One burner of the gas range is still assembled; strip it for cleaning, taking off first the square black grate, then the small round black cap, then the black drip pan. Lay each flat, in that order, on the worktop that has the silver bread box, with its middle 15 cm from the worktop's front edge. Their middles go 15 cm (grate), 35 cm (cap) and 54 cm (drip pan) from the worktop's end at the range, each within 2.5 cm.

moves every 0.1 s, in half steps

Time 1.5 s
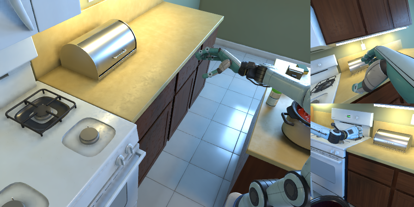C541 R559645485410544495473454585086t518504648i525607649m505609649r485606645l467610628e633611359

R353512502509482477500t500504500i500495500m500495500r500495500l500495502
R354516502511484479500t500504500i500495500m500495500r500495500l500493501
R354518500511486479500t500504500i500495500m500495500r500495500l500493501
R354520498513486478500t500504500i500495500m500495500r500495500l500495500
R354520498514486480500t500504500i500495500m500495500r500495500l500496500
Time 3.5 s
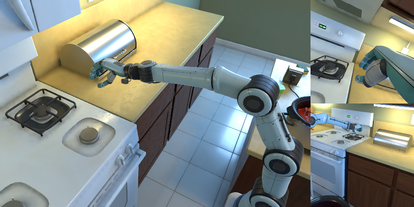C541 R442669480438578510435442549028t518532648i525578649m505579649r485579645l467582630e591620405

R362548482522502499500t500512497i500493498m500496499e400590520
R362550482525502500500t500501500i501500500m500499500e402616513
R363552479525504502500t500501500i500500501m500499500
R367556478526504504500t499494501i500504501m500502500
R372556479524504505500t499496501m500501500
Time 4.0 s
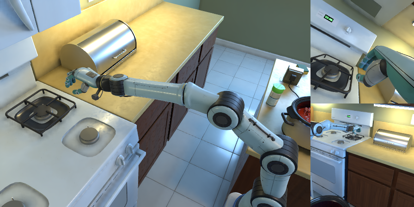C541 R414680476439576524435435540023t518536647i525577649m505577649r485578645l467581630e571641408

R380554479522504505500
R397546483520504506500e418630503
R421536486515502505500e434608501
R449524492
hold
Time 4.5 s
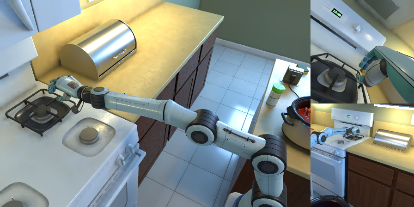C541 R396687474438571533437430534026t518533648i525578649m505578649r485578645l467581630e555664409

hold
hold
R496504501
R487514505500500498500
R474530510499502494500
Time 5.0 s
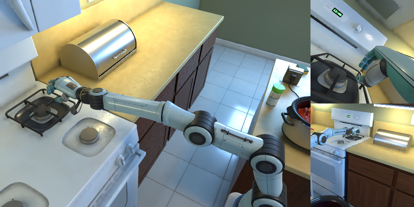C541 R395689474438571533437430534026t518533648i525578649m505578649r485578645l467581630e553666409

R461546516496502491500
R453554517493500489500
R459554516494500491500
R470546511496500493500
R483538508
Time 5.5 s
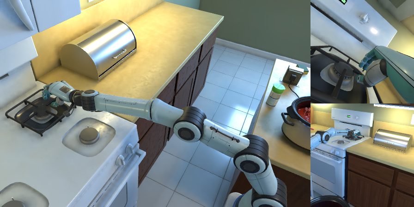C541 R387700477443576531433436536026t518533648i525578649m505578649r485578645l467581630e544665413

R489532505
R495524503
Rt500499500
hold
Rt500498501i500499500m500499500r500499500l500498500
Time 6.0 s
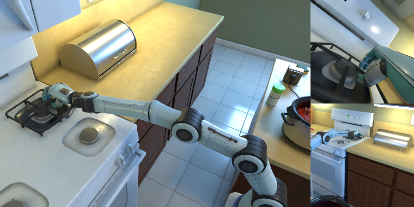C541 R386702477443577531433436536022t518538647i525578649m505578649r485578645l467581630e542667413

Rt500500501i500496500m500496500r500495500l500494500
Rm500496500
Rt500500501i500496500m500496500r500495500l501494500
Rt500500501i500496500m500496500r500495500l501494500
Rt500500501i500496500m500496500r500495500l500494500
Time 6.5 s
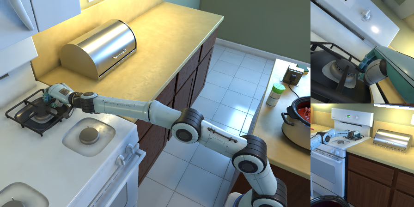C541 R386703478443577531433436536012t518542647i525572649m505572649r485571645l467572630e542667413

Rt500501501i500495500m500495500r500495500l500494500
Rt500496501i500495500m500495500r500495500l500494500
Ri500495500m500495500r500495500l500495500
Ri500495500m500495500r500495500
Ri500495500m500495500r500496500
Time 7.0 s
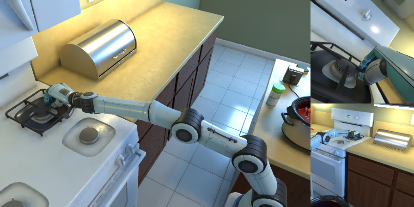C541 R386703478443577531433436536004t518542647i525564649m505564649r485563645l467564630e542667413

Rt500500501i500499500m499500500r500497500l500498500
Rt500509498i500496498m500499499
Rt502519493i499492495m500497497
Rt502524490i499489495m501495497
Rt502522491i499492496r500495498l501498499
Rt502522492i499490497m500496499l501496498
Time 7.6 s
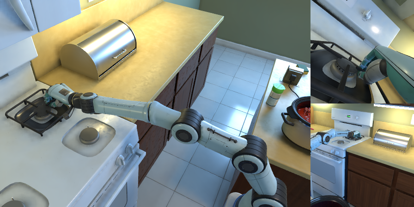C541 R386703478444576532432436536000t518546646i524560647m505561647r485562645l467565631e542668413

Rt502521492
Rr501495498
Ri500490496
Rt503522491l502497499
R500490500
R500474500t502522491
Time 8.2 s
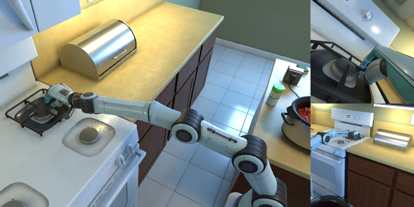C541 R386703478444577532432436535000t518546647i525560648m505559647r485560645l467564630e542668413

R501452498l501498499
R505428497499500506500
R513412493503500512500
R520410489506500517500
R521418487507500519500e536536485
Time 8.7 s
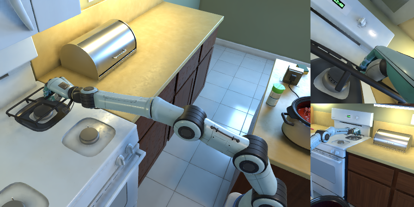C541 R387691477441574533435432534000t518547646i525560648m505558647r485559644l467564630e544663412

R520434487506500517500t502522491i499488495m500498499l501499500e530544487
R514456490503500514500l500499500e520538491
R509476496e511520495
Re504508499
Rl500497499
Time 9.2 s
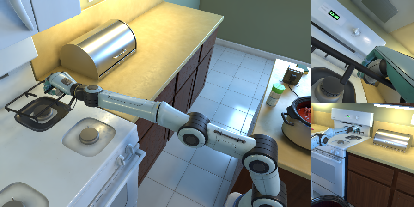C541 R389682476435567535441426532000t518547646i524560648m505557646r485559644l467565630e548670411

hold
hold
hold
hold
R501494498
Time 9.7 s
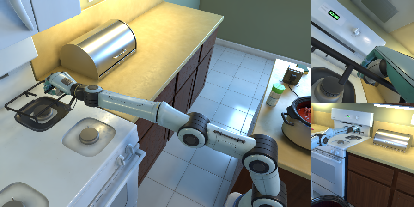C541 R389682476435567535441426532000t518546647i524560648m505557646r485558644l467564630e548670411

hold
hold
R525494500499500502500
R550496502499498504500
R586494506502498508500
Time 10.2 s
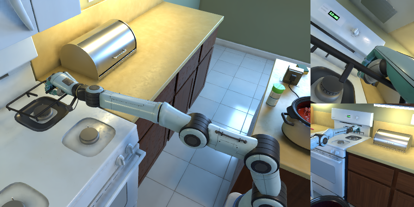C541 R392682476434567536441425531000t518546647i524560648m505557646r485558644l467564630e551671410

R604494506502496510500
R596496506
R569498504499498506500i499488494
R544498502r500499500l500498500
R532500503499500502500
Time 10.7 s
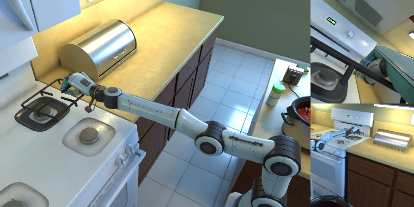C541 R408681477430562536445422529000t518547646i524559648m505557646r485558644l466564630e566678407

R532496503r501498499
R532496503499500502500r501497499
R531496501l501497499
R529496501499500502500
R529496501499498502500
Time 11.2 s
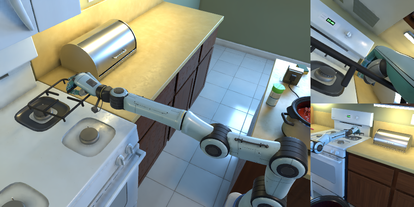C541 R415681477430561536446421528000t517547646i524559648m505557646r485558645l466564630e572679406

R529496501
R532498503499498504500
R530496503
R530498505501500504500
R530498505501500506500
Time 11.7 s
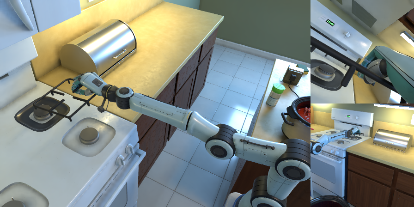C541 R420681478429561535445421528000t517547646i524559648m505557646r485558645l466564630e577679405

R530498505e527486493
R530498505e527478493
R530498505502498508500e527468493
R530498505e527458493
R530498505502498510500t504522492l499498500e529452493
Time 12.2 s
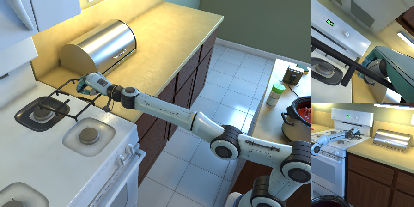C541 R425682478429562535445421527000t517547646i524559648m505557646r485558645l466564630e581679405

R540492511e533450492
R571490530503502514500e553432491
R609490550506504517500i500488495l500496499e576404490
R637494572e585382494
R642500579e576382500
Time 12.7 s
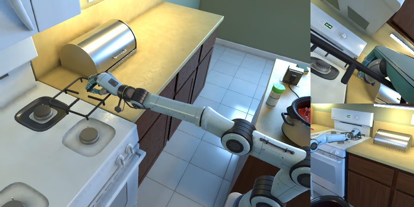C541 R439681484425555536450417524000t518546647i524559648m505557646r486558645l466563630e591666403

R624506581498500500500e556410509
R612508590495500497500t503523491m500498500e542436519
R604508599e531456527
R597510606495500497500
R593514605495500497500
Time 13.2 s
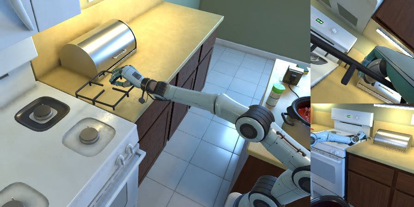C541 R462683503425556536450417524000t518546647i524559648m505556647r486558645l466563630e600653407

R588518602495500497500
R574530585495500495500l501497499
R557548565494500493500
R534558539494500491500
R517564519494500491500
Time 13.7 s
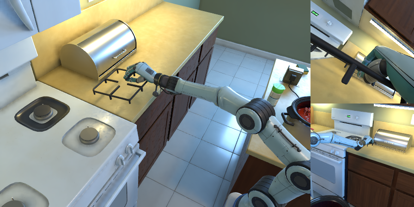C541 R476691520427559535446420526000t518546647i524559648m505556647r486558645l466563630e602652415

R506556507494500491500
R500548500494500491500
R500540500494502491500
R500534498493502489500r500499499
R500526500
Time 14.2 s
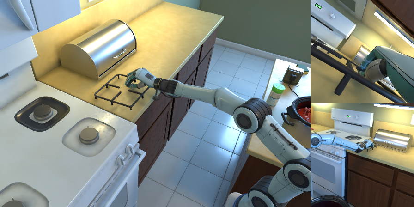C541 R477702521432565533441424528000t518546647i524559648m505556647r486557644l466563630e601653417

hold
hold
hold
hold
R500500500500500500500t503522492i499491496
Rt501510497i500496499r500499500l500499500
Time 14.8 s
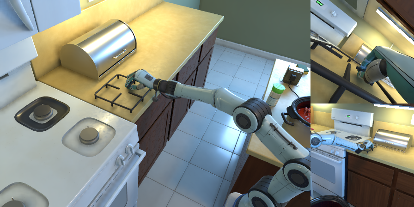C541 R477704521433567533440425528000t518545647i524558648m505556647r485558644l466563630e600653417

Rt500499500i501500500m500501500r500501500l500501500
Ri500501500
R501500498m500501500r500501500
Rt500500499i500501500m500501500r500501500l500502500
Rt500499500i500502500m500503500r500503500l500503500
Rt500494500i500507500m500507501r500507500l500506500
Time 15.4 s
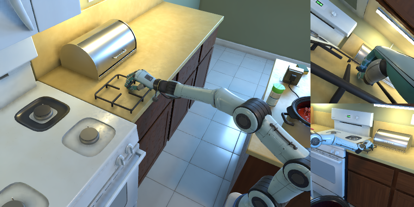C541 R477704521433567533440425529000t518543647i525561648m505559647r485561644l467566630e600654417

Rt500492501i500510501m500512502r500508500l499509500
Rt500491501m500511502r500509500l500507500
R500502500m500506501l501504500
R500502500t500489501i500505500m500505500r500507500l501504500
R500500500t501484501i500508500m500507500r500508500l500507500
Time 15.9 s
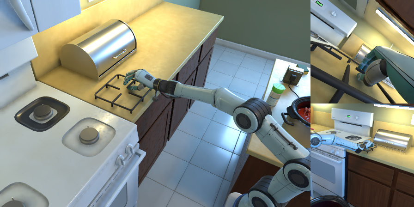C541 R477703521433566533440425529016t518538647i525572649m505572649r485573644l467576630e600653417

R500498500t501483501l500506500
R500494500t500484501
R504484499t500485501m500502500
R507472496t500489502i500502500m500503500r500502500l500502500
R511454493498498499500t499498501i500501500m500502500
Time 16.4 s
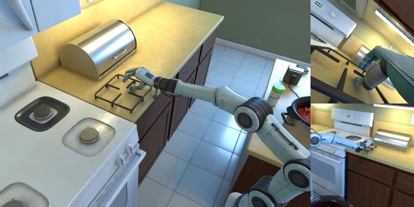C541 R478700520433567533440426529038t518523648i525579649m505579649r485579644l467581630e601652416

R514438488497496497500t499504500i500504500m500504500r500504500l500504500
R517426486497496495500t500506500i500503500m500502500
R521424483498496492500t500503500i500503500m500503500r500503500l500503500
R519432483498496492500
R513446487499496494500
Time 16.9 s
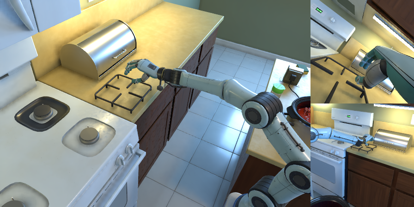C541 R481686517435570530436428529036t518529648i525582649m505583649r485583644l467586630e604643413

R508466492
hold
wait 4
Ri500501500
Rt500494501i501508502m500504501r500498499
Rt500480502i502520503m501516502r501481489l502490497
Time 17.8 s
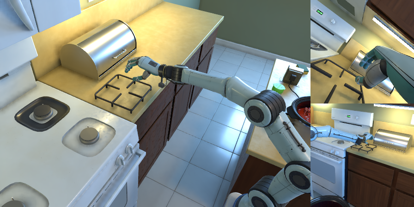C541 R482683516435571529435429528039t518528648i525585650m505584649r485583644l467586630e605640412

Rt500469501i503534500m502528502r502467467l506470483
Rt500468499i502532498m503533500r503469445l507463461
Rt500478497m502525498r502485452l504475448
Rt500488498m501514498r501498476l501491465
Rr500500493
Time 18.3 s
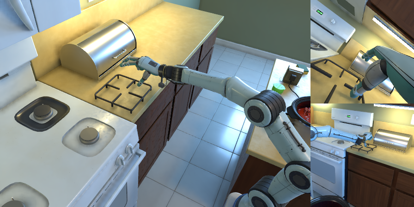C541 R482683516435571529435429528114t518489647i528623648m507623649r488547584l474546577e605640412

Rr500501495l501501494
hold
Rr500500498l501500498
Rr500500499l500500499
hold
Rt500503501i500498501m500497500r500501499
R489498488496502501500t500501501i500499501m500499500
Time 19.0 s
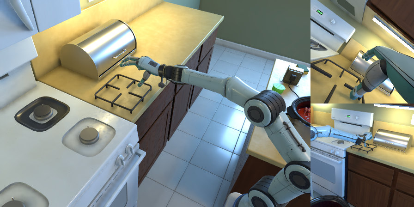C541 R482683516435571529435429528114t518488647i528624648m507624649r488547579l475546571e605640412

R471498474491508504500t500503501i500498501m500497500
R445494451481514509500i500498501
R423492434474522510500t500501500i500499500m500500499
R407490420470526513500t500503501i501497500m500497500
R399488411469528516500i500499500m500498500
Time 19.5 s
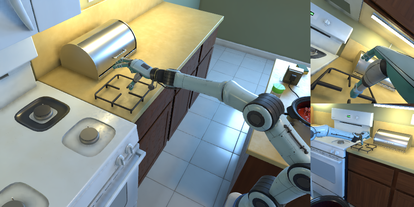C541 R471682507434571526443430544112t518490648i528620649m507622649r488548579l475546571e603641407

R401494415468528514500t500499500i500501500m500499500
R409494421470524513500t500500499i500498500m500497500
R417498429474522510500t500503500i500496500m500495500
R415500430474524512500t500505500m500495500e457618484
R406502426471526515500t500505500i500497500m500495500e441600487
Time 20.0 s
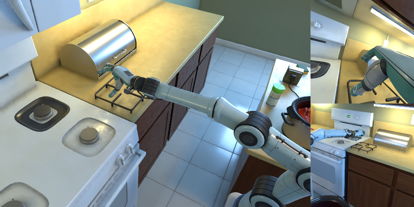C541 R451681491433570523459438567103t518495648i528616650m507616649r488548579l475546571e597659401

R394506425469530516500t500504500i500496500m500496500e423566490
R388506428467530518500t500503500e410530493
R383510433467530516500t500502500i500501500e400504495
R383516440467530516500t500508501i500498500m500496500r500500498l500500498e392488495
R380524444465530517500t500501500i500499500m500499500r499500500l501500500e382484497
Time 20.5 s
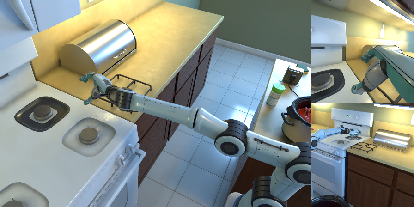C541 R429683476430568522482454587093t518501648i528614650m507611649r488548578l475547571e578666400

R379528449465530517500t500502500i500499500m500499500l501500500e376498497
R382530454467530516500t500497499i500500499m500502500r500500501l500500501e376508497
R387530457469528516500e375522495
R394530460471526515500i500499500e382526495
R398530463472524513500e386532495
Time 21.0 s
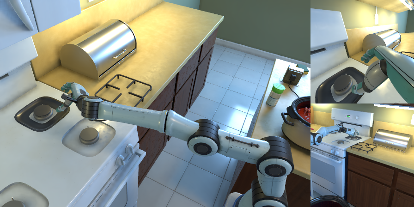C541 R404689467427565521505475597093t518500648i528612649m507611649r488548578l475546571e553667399

R410528468476522512500e396536494
R426522473480518509500e415530496
R448514482485512508500e439520496
R471506489e467510498
Re487504499
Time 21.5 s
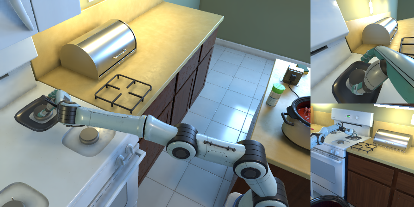C541 R390693461425563521518490598093t518500648i528611649m507611649r488548578l475546571e536673398

hold
hold
hold
R489510505
R477520508
R464534513500502500500e463532509
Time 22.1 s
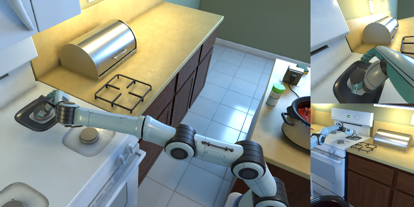C541 R388694462425563521518490598093t518500648i528611649m507611649r488548578l475546571e534674398

R460540514e459532510
R464538513
R473534508t500501500i500499500m500499500
R485530506
R490526502
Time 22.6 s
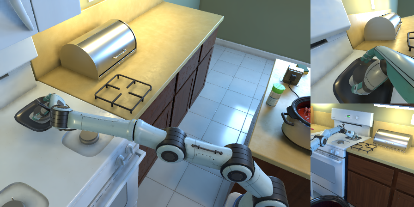C541 R381702464425563521519490598092t518501648i528610649m507611649r488548578l475546571e527681400

R496518501
R498508500
hold
Rt499503500i500499500m500498500
Rt499506500i500495500m500495500
Rt499510500i500492500m500492500
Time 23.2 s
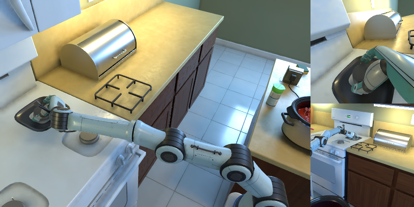C541 R381704464425563521519490598087t519503648i528609649m507608649r488548578l475546571e527682400

Rt499506500i501490500m500490500
Rt498506500i501496500m500495500
Rt498505500i500495500m501500500
Rt498501500i500499500m500499500
Rt499504500i500498500m500497500r500500499l500500499
Rt499505500i500498500m500496500r500500496l501500497
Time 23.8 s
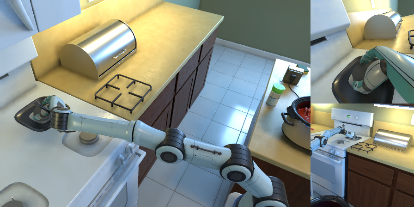C541 R381704464425563521519490598071t519511648i528599649m507601649r488548578l474547571e527682400

hold
Rt499506500i500496500m500494500r500500496l501501497
Rt499506500m500494499r500500497l501501497
Rt499506500m500493499r500500497
Rm500494499r500501497l500500497
Rt499505500
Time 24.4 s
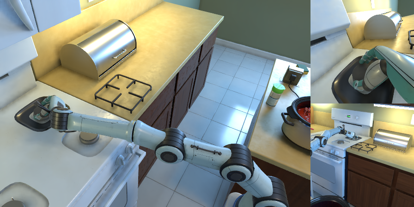C541 R381704464425563521519490598066t519513648i528594649m508601649r489548571l475548565e527682400

Rt498503500m500495500r499502499l500501499
Ri500501500m500496500
R500502500t498502500r500501502l500500502
Rr500500502
Rt499501500i500501500r500499503l501499502
Rt498502500
R498502499t498503500m500495499r500500501
Rt498504500i500499500r500500499
Rt499505500r500501498l500500499
R501494498r500501498l500501498
R507476496r500501498
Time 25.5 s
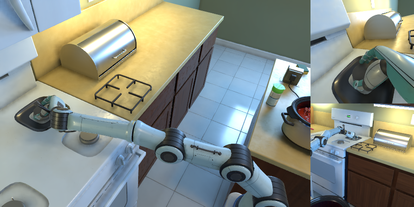C541 R381704464425563521519490598067t519513648i528595649m508601649r488549572l475548566e527682400

R521456493t498503500
R540434486t499503500
R549430482t500503500r500500501
R547442483t501504500l500499501
R536458487t501505500
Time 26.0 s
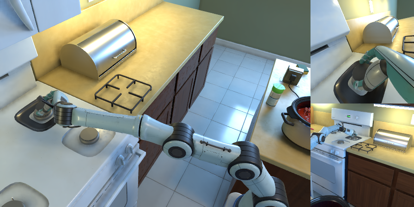C541 R388693462425562521519490598067t518512648i528595649m507600649r488549572l474548565e534671398

Rr500500499l501500500
hold
hold
hold
hold
hold
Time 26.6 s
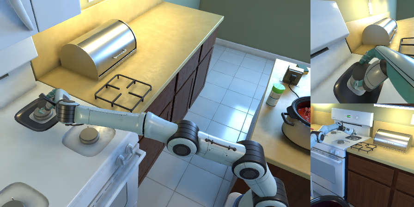C541 R390691461425563521519490598067t518513648i528595649m507600649r489549571l475548565e536668398

R522498505e523490501
R548496511
R583494519500502502500
R605492526500504502500
R622494530500504502500
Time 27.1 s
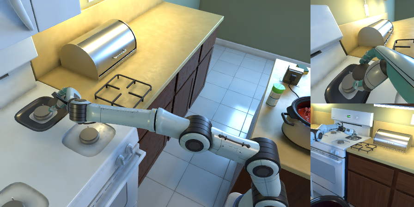C541 R403690465425562522520490597067t519513648i528595649m507600649r489549571l475548565e547661398

R632494536500506502500
R638494543500506502500e617446499
R636496552500506502500e613456500
R630496561e604464504
R624498571500506500500
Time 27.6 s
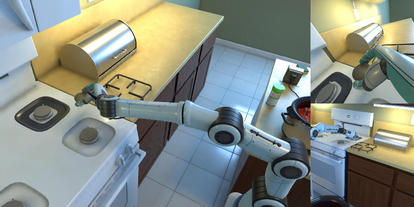C541 R430689475424560525524490597067t519513648i528595649m507600649r489549571l475548565e570650397

R618498581500508498500
R612500588500512498500
R605500596497512497500
R601502603499514496500e544488520
R596500609499514496500t502505500e535492525
